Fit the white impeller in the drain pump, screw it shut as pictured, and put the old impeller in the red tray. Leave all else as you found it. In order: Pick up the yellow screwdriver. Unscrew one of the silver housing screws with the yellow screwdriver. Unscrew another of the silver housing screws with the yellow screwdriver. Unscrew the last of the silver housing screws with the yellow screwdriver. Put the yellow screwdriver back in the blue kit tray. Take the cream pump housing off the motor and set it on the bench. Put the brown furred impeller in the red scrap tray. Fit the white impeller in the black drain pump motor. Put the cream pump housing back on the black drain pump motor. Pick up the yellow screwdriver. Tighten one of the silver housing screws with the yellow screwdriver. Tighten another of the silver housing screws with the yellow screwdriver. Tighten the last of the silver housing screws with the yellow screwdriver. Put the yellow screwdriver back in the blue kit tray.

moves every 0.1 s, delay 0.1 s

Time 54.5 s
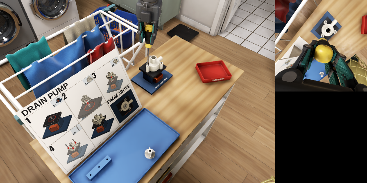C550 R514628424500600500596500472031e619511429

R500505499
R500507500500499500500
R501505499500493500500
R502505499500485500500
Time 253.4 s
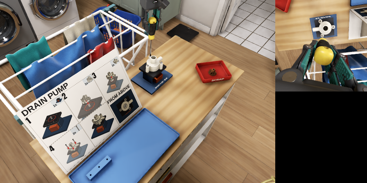C550 R517630448500600501407500464030e631534442

R507507500500538500500e501489497
R508507497500546500500e496477492
R508507495500550500500e494474490
R506507494500551499500e488470486
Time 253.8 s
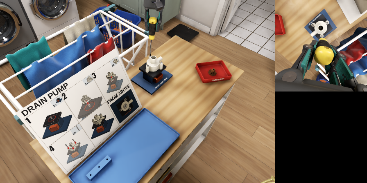C550 R520630448499600500403499523031e632528440

R506507494499551499500e487473486
R505507494499551499500e489481489
R505506494499551499500e490485490
R504506493498552498500e487484488
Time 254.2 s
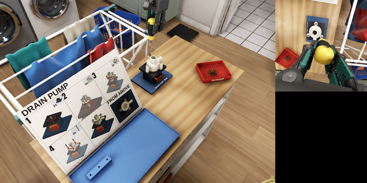C550 R522630445499600501447498585030e629516435

R502506492498553498500
R499504491499553499500
R499504491499553499500
R499504492498547500500
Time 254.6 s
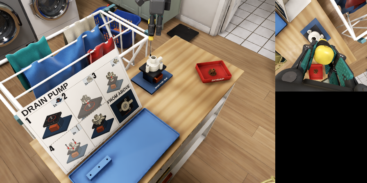C550 R522631443499600502524499597030e623507429

R498504494498538500500e490495493
R498504496497527499500e492499496
R499504497497518499500e494501498
R500504497498509499500
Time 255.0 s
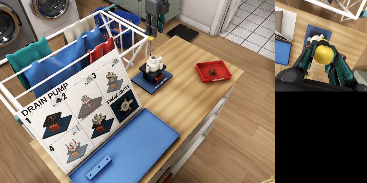C550 R521631441499600502569499573030e618502424

R500504497498503500500
hold
hold
R499503497497513500500
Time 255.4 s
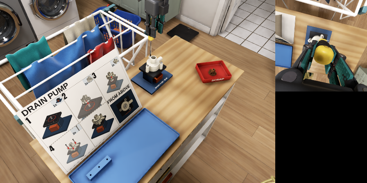C550 R521631441500600502573499569030e617502423

R497503496497527500500
R496503496498531500500
R496503496498531500500e485494489
R496503497498533500500
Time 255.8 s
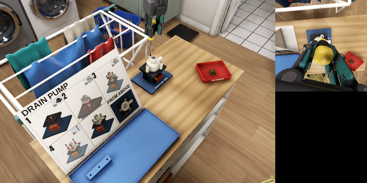C550 R520631440500600502593499538030e613499420

R496503497498531500500
R497503498498524500500
R498503499498516500500
R499503499498509500500
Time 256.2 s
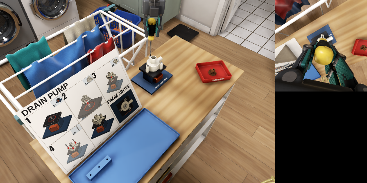C550 R519631440500600502600500501031e607496414

hold
hold
R500497499
R501492499498498501500
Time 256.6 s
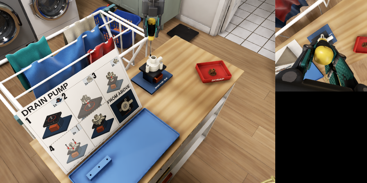C550 R518631440500600501600500496030e606495413

R504490499498478500500
R509491499499457500500e525508520
R513498502500448500500e527512522
R513499505500446500500e529515524
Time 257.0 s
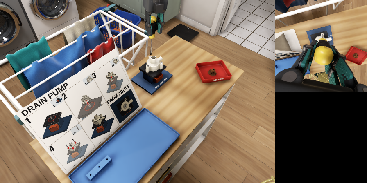C550 R521628440500600500592500539030e613497418

R514499505500446500500e530517524
R514498505500446500500e529517521
R515499504500446500500e527517519
R514498502500446499500
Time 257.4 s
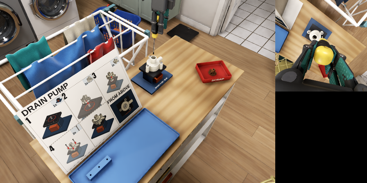C550 R527627442500600500533500594030e626504428

R511498501500446499500
R510499500500446500500
R508500498500446500500
R505499496500446500500
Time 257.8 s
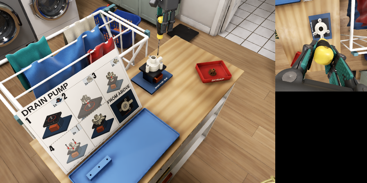C550 R532627443500600500453500588030e637511435

R501499493500446499500
R499500491500446499500e504510505
R496500491500447500500
R494500491500446500500
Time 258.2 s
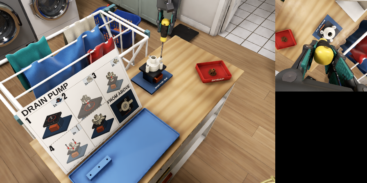C550 R533627440500600500403500524030e642517439

R493500491500446500500
R492500491500446500500
R493501491500447500500
R494500492500450500500
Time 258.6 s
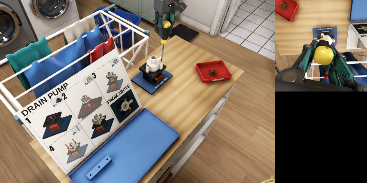C550 R530627436500600500416500445030e641523441

R496500495500468500500
hold
hold
R500500499500500500500
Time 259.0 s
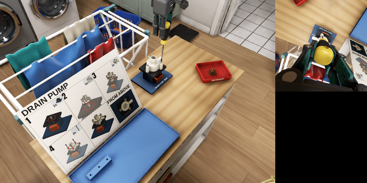C550 R528627435500600500443500418030e641526442

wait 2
R500500500
R501501501
R501506501
R500510500
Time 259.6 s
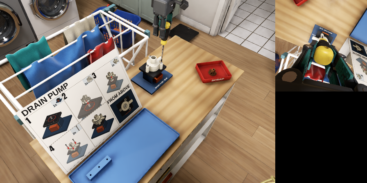C550 R529628435500600500443500418030e641526442

R500508500500507499500
R501507500500514500500
R503507501500517500500
R503507501500519500500
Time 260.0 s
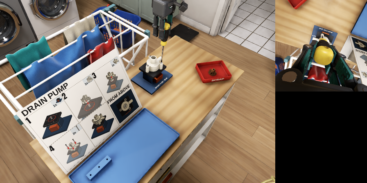C550 R529629435500600500433500426030e640526442

R503507501500519500500
R503507500500519500500
R504507500500527500500
R506507500499536500500
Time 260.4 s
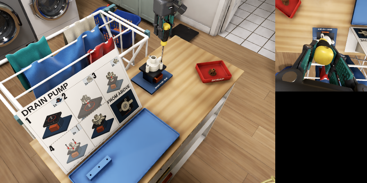C550 R530629436500600501413500450030e640525441

R507507500499543500500
R507507499499548500500e500489496
R507507498499551500500e497486494
R507507496499551499500
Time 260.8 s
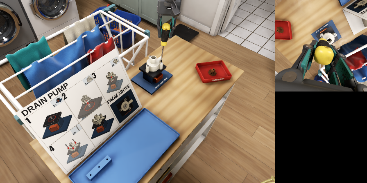C550 R533629436499600501401499515030e641520440

R506506495499551499500
R506506494498552499500
R505506493498551499500
R504506492498551499500
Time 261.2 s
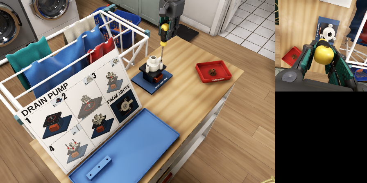C550 R535629434499600501441498580030e640513437

R502506492498551499500e485484488
R501506491497551499500e483482486
R499506491497552499500e481483486
R498506491497553499500
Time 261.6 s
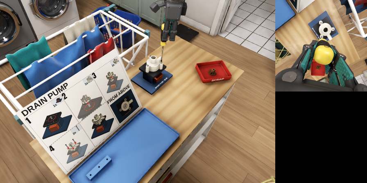C550 R535630431499600501514499599031e636504431

R496503493498554499500
R495503493498554500500
R494503493498553500500e475483479
R494503495498554500500e473483476
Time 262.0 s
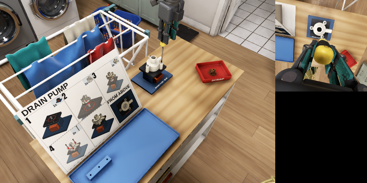C550 R533630429499600502582500557030e627496423

R493503496498555500500e473486477
R493503498498554500500e474488477
R493503500498553500500e474489476
R494503502498554500500e474492476
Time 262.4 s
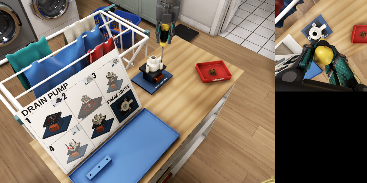C550 R530630428500600502598501478031e614487411

R495502504498554500500e474492475
R496500505499554500500e475492474
R497497504500544499500e481493479
R499494501500523499500e493495490
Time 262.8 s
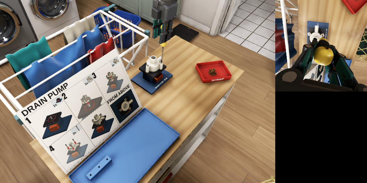C550 R528630431499600500553501415030e604483400

R502492498500498499500e510499507
R503495497500474500500e521505520
R504499497500461500500e523508524
R504501496500452500500e525511527
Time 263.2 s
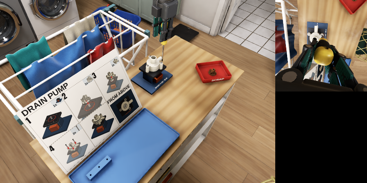C550 R528628430500600500565500424030e606483402

R505500495500446500500e527513529
R507500495500444500500e528516529
R508499497499443500500e529518529
R508500500499443500500
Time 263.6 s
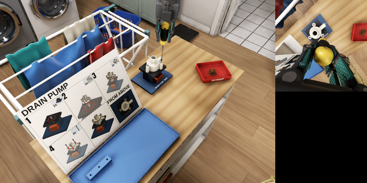C550 R531628428500600500600500496030e618488414

R507500502500444500500
R507501503500445500500
R506500503500445500500
R505500504500446500500
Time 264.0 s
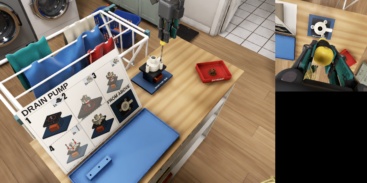C550 R534628429500600499568500573030e630498426

R504499506500448500500e516519515
R502500507500449500500
R500500506500448500500
R500500506500448500500
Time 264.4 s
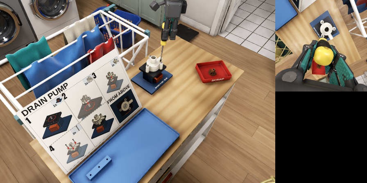C550 R536628432500600499494501600030e638507433

R498500506500450500500
R497500506501450500500
R495500505501451500500
R495500503500451500500
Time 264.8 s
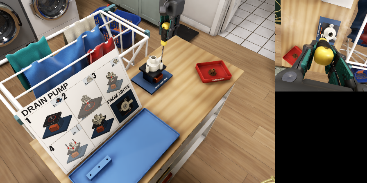C550 R535628435500600500425500566030e642516438

R494500502500450500500
R494500502500451500500
R493499501500450500500
R493500499500449500500
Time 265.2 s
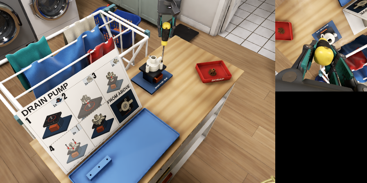C550 R532628436500600500400500497030e643522441

R493500498500455500500
R496500498500475500500
hold
R500499499
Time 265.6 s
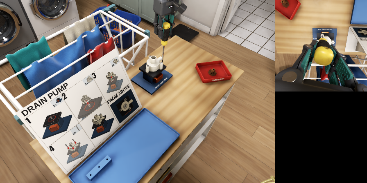C550 R530629436500600500415500447030e642526442

R500499500500500500500
hold
hold
R499500500
